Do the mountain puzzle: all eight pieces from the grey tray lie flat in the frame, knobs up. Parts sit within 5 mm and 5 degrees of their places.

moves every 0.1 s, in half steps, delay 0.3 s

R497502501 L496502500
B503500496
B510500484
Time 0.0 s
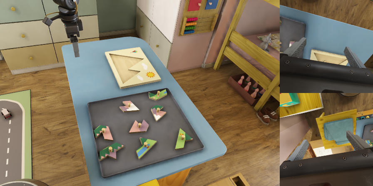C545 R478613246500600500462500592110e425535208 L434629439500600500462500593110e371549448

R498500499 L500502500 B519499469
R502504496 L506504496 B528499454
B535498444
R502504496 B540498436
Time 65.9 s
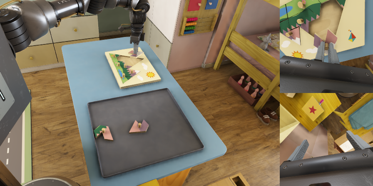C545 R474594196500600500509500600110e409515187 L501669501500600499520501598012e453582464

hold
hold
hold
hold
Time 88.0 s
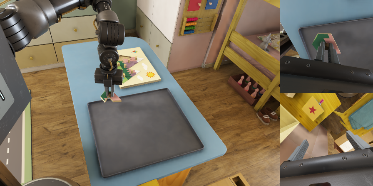C545 R474594196500600500509500600110e409515186 L475666410500600500600500499011e457573461

L508500615501474498500
L506500614503476499500
L509500614503476499500
L509502614502476501500
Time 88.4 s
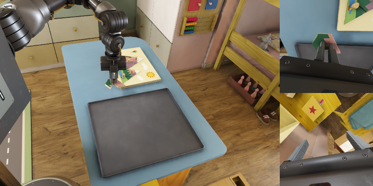C545 R474594196500600500509500600110e409515186 L477666433500600499599500516011e435577472

L511502614500476500500
L511500614503476499500
L509500614503476499500
L509502614503476499500
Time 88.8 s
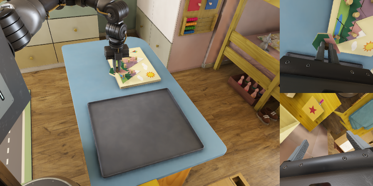C545 R474594196500600500509500600110e409515186 L478666456499600499594501533011e423581475

L510502612503474499500
L512502611503476499500
L511502608503476499500
Re515500505 L511510595503480499500e566486484
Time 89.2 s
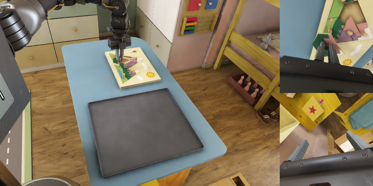C545 R474594196500600500509500600110e409515186 L480666482500600499586501551011e421581476

L508518573502484501500
L508520546503490499500
L502524523
L501520507
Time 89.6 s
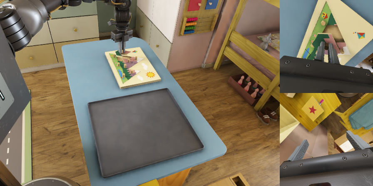C545 R474594196500600500509500600110e409515186 L482668499500600499579501562011e427580474

L499512502
hold
hold
hold
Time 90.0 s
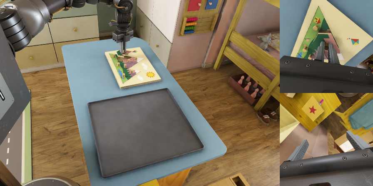C545 R474594196500600500509500600110e409515186 L482672504500600500577500564011e432580473

L499508497
L499516497
L498524499
L498528499
L498526499
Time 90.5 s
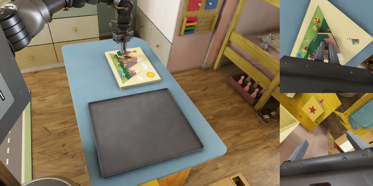C545 R474594196500600500509500600110e409515186 L483672504500600500577500564011e433581473

L496518498
L496512500
L497510501
L497512501
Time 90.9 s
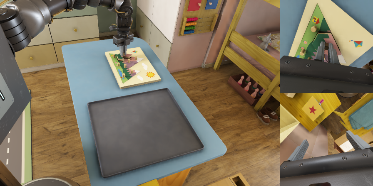C545 R474594196500600500509500600110e409515186 L483677504500600500577500564011e434582472

L498512499
L498510499
L498506499
L496504500
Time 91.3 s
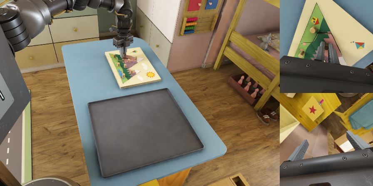C545 R474594196500600500509500600110e409515186 L483679504500600500577500564011e435583472

hold
hold
hold
L498502499500500500521
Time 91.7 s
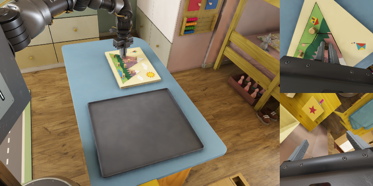C545 R474594196500600500509500600110e409515186 L483681504500600500577500564011e435583472

hold
hold
hold
hold
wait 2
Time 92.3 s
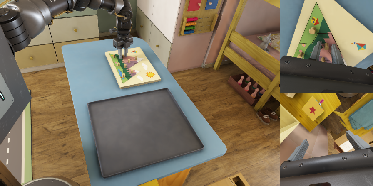C545 R474594196500600500509500600110e409515186 L483681504500600500577500564032e435583472

L497494501
L497484501
L496464500
L496448498500500500540
L496438498500500500540
L498436499500500500540
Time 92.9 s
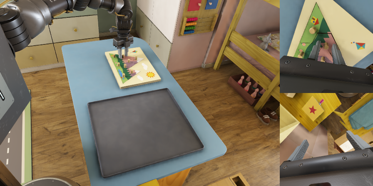C545 R474594196500600500509500600110e409515186 L483679504500600500577500564032e435583472

L497438501500500500540
L497438501500500500540
L497444501500500500540
L498450499500500500527
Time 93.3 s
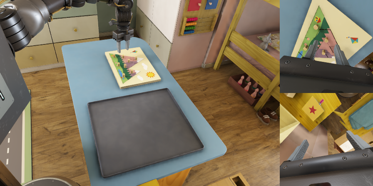C545 R474594196500600500509500600110e409515186 L483666504500600500577500564061e431579473

L496466498
L496482498
hold
L497500501
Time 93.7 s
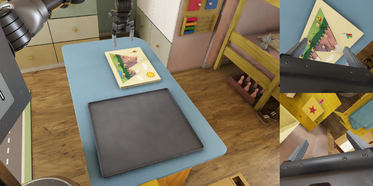C545 R474594196500600500509500600110e409515186 L483655504501600500577499564110e430577473

hold
hold
hold
hold
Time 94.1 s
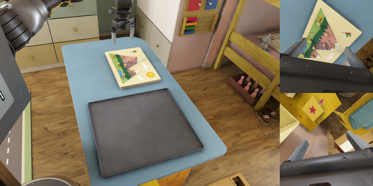C545 R474594196500600500509500600110e409515186 L483653504500600500577500564110e430576473

hold
hold
hold
hold
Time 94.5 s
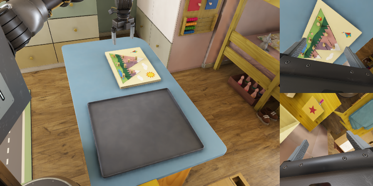C545 R474594196500600500509500600110e409515186 L483653504500600500577500564110e430576473

hold
hold
hold
hold
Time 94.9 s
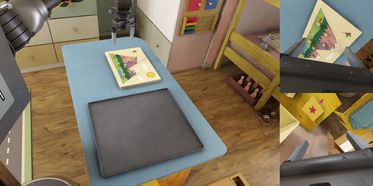C545 R474594196500600500509500600110e409515186 L483653504500600500577500564110e430576473

done
